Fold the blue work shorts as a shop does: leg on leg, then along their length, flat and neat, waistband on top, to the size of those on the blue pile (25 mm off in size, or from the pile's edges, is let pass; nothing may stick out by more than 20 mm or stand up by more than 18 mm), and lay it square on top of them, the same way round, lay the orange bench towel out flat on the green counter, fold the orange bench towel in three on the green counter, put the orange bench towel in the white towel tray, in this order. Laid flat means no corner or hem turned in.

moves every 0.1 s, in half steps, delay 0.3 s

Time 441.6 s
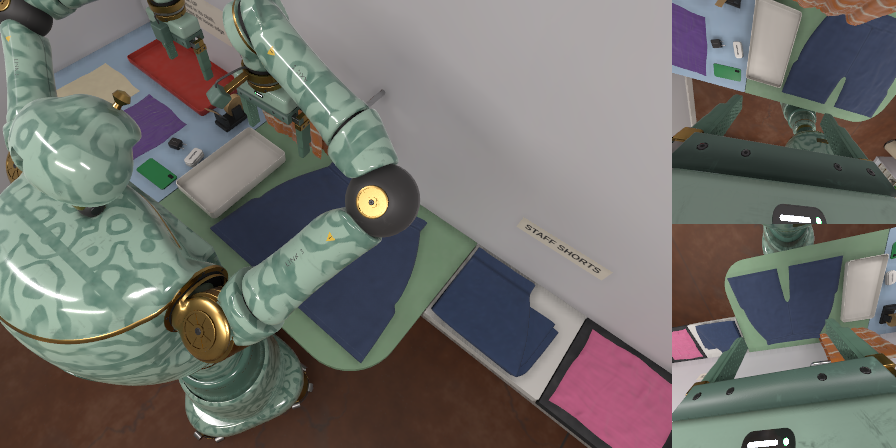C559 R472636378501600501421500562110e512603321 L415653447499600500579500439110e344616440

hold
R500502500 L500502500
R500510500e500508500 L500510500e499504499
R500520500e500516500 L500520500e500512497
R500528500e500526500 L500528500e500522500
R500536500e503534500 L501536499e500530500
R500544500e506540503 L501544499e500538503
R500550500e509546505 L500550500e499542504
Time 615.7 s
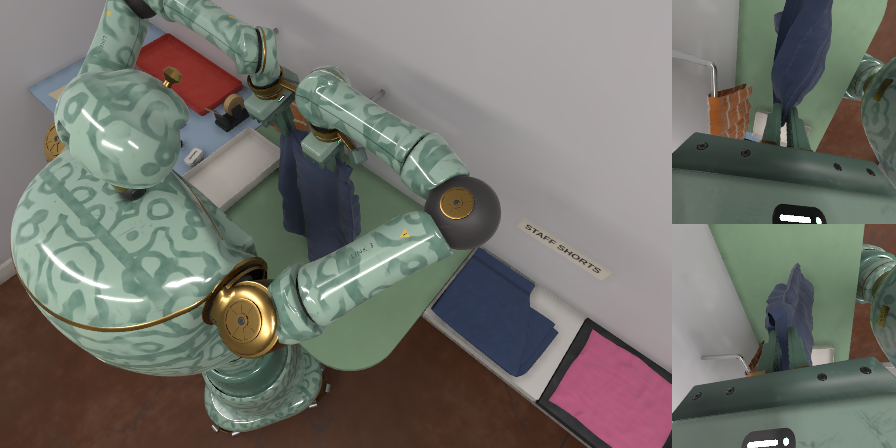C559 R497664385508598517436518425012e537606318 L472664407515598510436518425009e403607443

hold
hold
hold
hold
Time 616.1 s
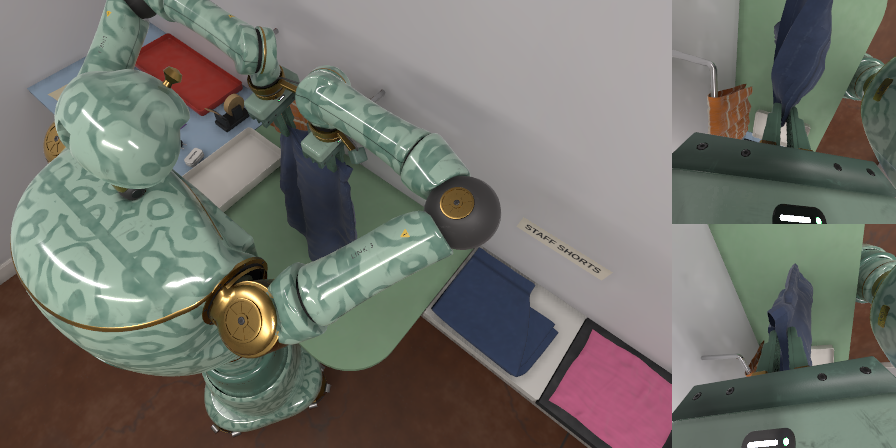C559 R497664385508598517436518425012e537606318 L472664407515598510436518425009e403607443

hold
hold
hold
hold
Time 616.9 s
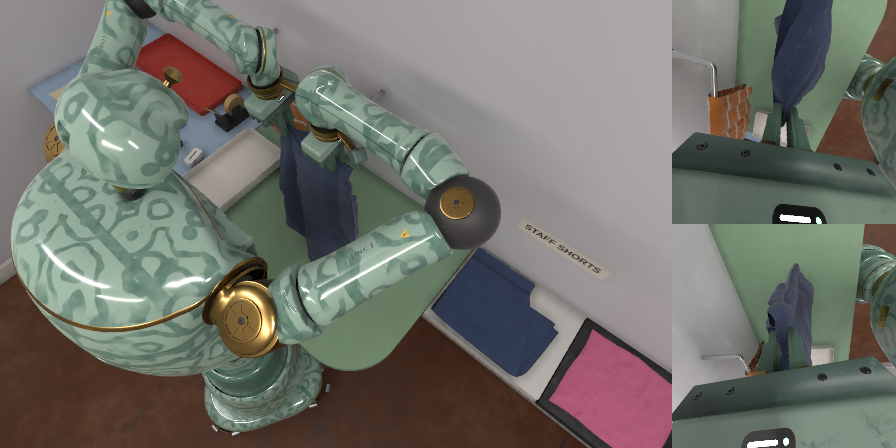C559 R497664385508598517436518425012e537606318 L472664407515598510436518425009e403607443

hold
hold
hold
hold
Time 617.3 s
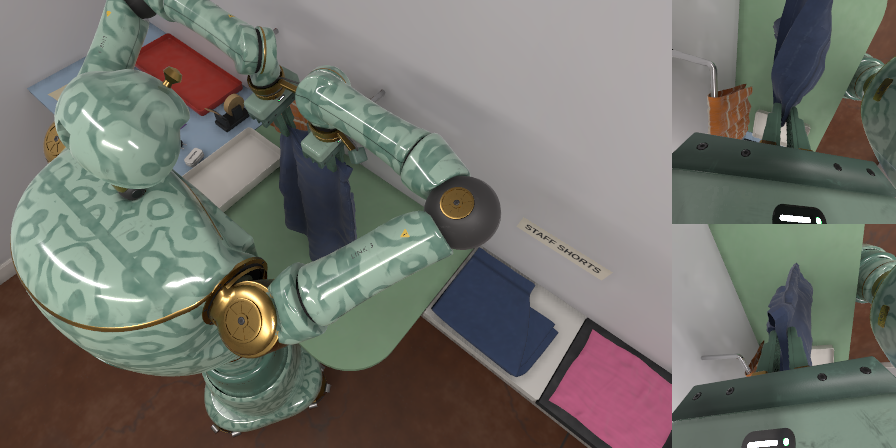C559 R497664385508598517436518425012e537606318 L472664407515598510436518425009e403607443

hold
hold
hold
R501496501501500499500 L501498501501500499500
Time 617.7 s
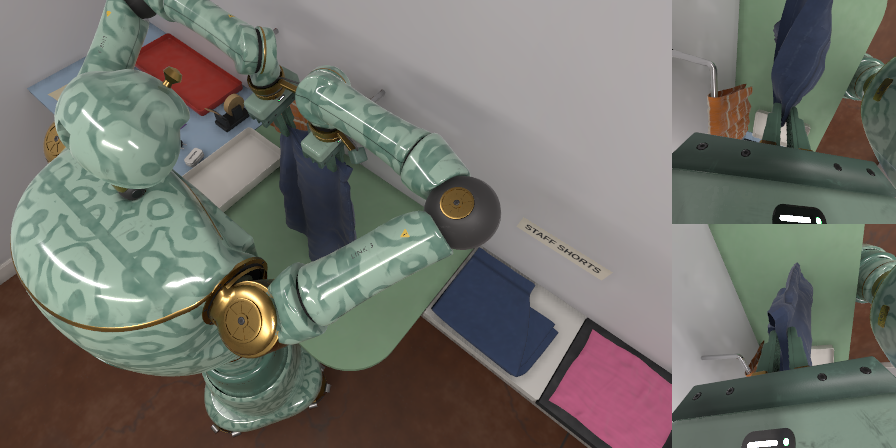C559 R497664385508598517436518425012e537606318 L472664407515598510436518425009e403607443

R503496506504500498500 L504496504504500496500
R508494510507500495500 L509496508508500494500
R512492511510500492500 L512496511511500491500
R515490513512500490500 L513494515512500490500
R515488516514500488500 L515494516514500488500
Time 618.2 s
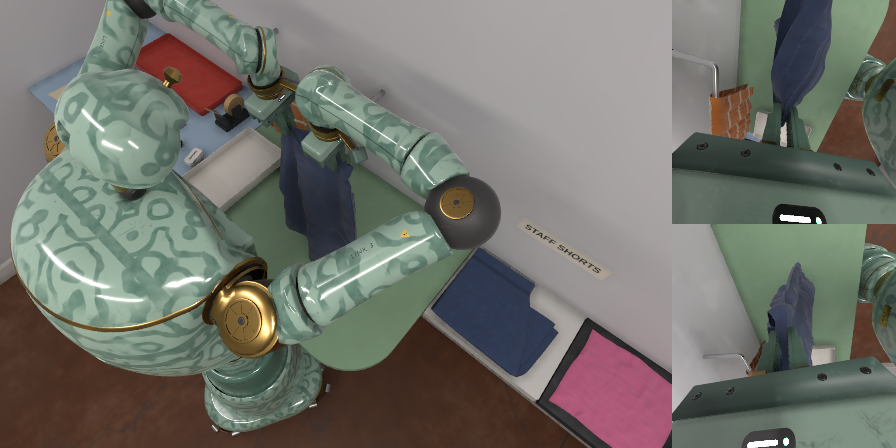C559 R498664386509598518436520426012e537606318 L473664408517598512436520426009e403607442

R516488518514500488500 L516494518514500488500
R516490518514500488500 L516494518514500488500
R516490518515500489500 L516494518514500488500
R515488516515500489500 L518494516514500488500
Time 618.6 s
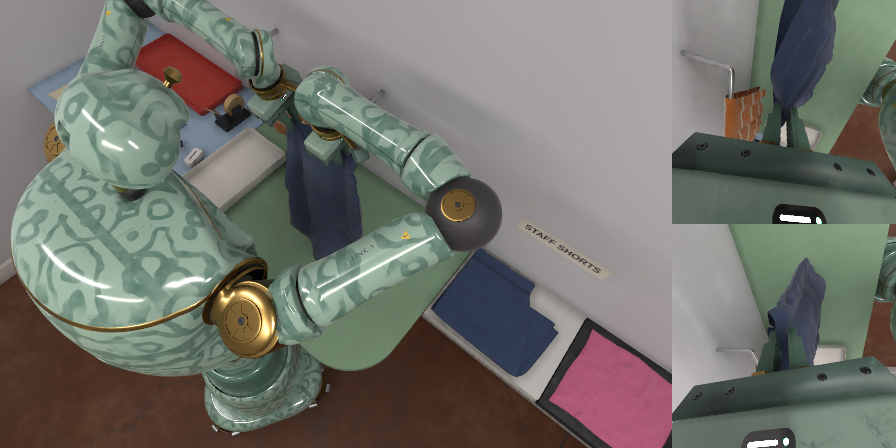C559 R502662390517595527438532428012e537606317 L476663411524595521438532428009e403606442

R515488516514500488500 L518494516515500487500
R516488518514500488500 L515494516515500487500
R516490518514500488500 L515496516514500488500
R515490516515500489500 L516496518514500488500
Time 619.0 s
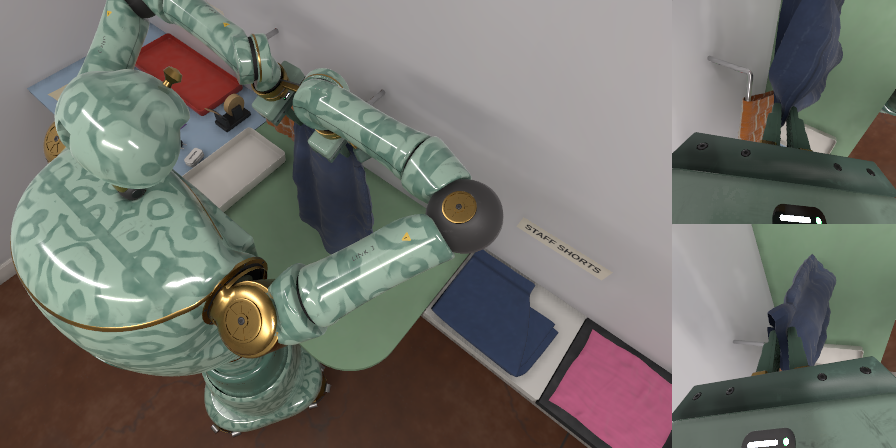C559 R505660393525590537441544432012e537606317 L480662415533590530441544432009e404607442

R518488516515500489500 L516494518514500488500
R518488516514500488500 L516494515514500488500
R513490515512500490500 L515494513512498490500
R510490512511500491500 L512494514511500491500
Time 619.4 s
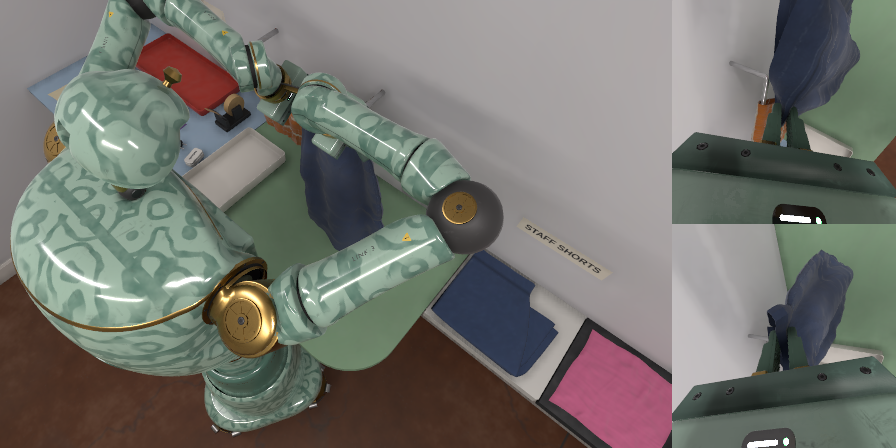C559 R509658397532583546445556437012e538607316 L484661419541583539446556437009e404607442

R509492508510500492500 L510496509510500492500
R506494505505500494500 L506498505505500494500
R503496503503500497500 L501498501503500497500
hold
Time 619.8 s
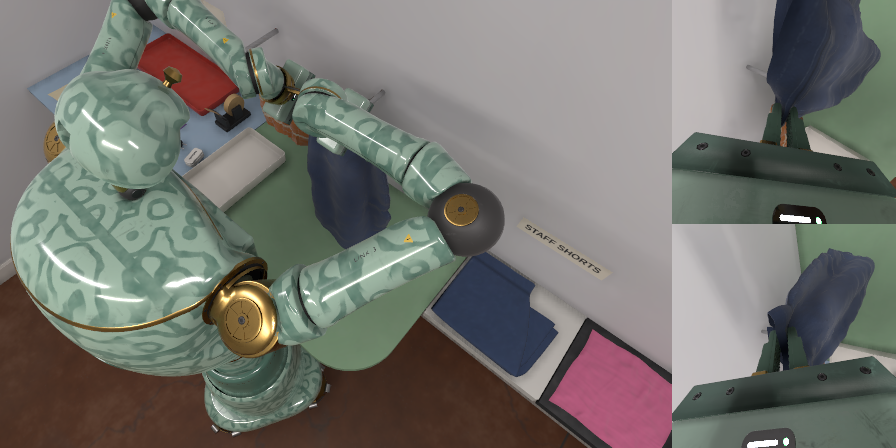C559 R512656401538576553450565442012e538608316 L487660422546576545450565442009e405608442

hold
hold
hold
L500498500
